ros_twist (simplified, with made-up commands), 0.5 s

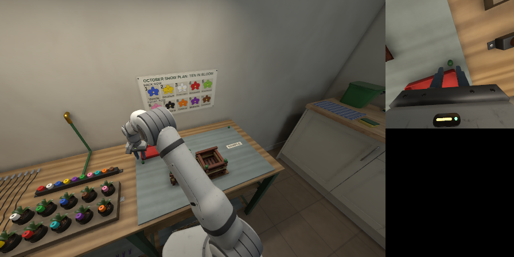R 602 335 77, 0 0 -100, 13 99 0, 30. Camera 8 132 726, 77 -17 -62, -22 -98 0

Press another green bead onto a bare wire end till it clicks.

twist: {linear: {x: 0.002, y: 0.004, z: -0.024}, angular: {x: 0.00, y: -0.01, z: 0.01}}
gripper: {position: 0.030}
